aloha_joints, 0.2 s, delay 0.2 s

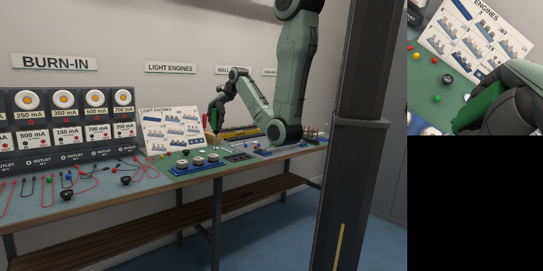R joints 35 -5 135 4 -93 -4, 434 -208 1017, 0 1 -100, 87 -49 0, 36, tips 20 28 149, 31 84 150, 8 84 150, -14 52 68. Torso joints 750. Base. Camera -24 826 1233, 44 -86 -24, -89 -46 2
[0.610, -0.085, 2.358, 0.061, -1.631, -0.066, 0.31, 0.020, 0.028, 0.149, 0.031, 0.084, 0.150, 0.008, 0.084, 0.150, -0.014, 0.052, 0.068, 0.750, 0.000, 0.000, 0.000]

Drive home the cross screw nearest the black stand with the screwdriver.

[0.626, -0.111, 2.326, 0.071, -1.575, -0.082, 0.18, 0.023, 0.055, 0.141, 0.029, 0.069, 0.146, 0.007, 0.072, 0.146, -0.014, 0.052, 0.068, 0.750, 0.000, 0.000, 0.000]
